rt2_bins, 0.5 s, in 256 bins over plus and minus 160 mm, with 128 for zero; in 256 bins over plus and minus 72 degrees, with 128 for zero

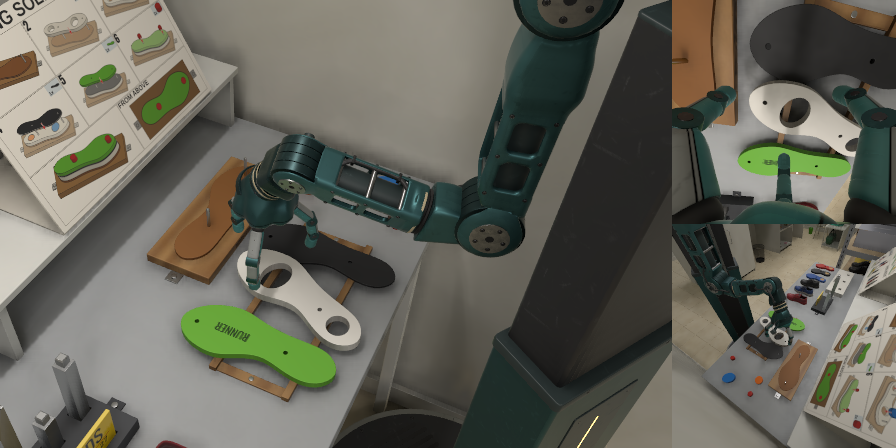R 327 201 76, 2 -5 -100, -97 -25 -1, 123, tips 0 -70 153, 61 35 153, -60 35 153. Base. Camera -366 593 934, 57 -43 -71, -54 -84 8

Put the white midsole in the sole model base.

0 127 129 99 128 128 127 64 128 133 128 123 126 128 134 126 128 128 128 128
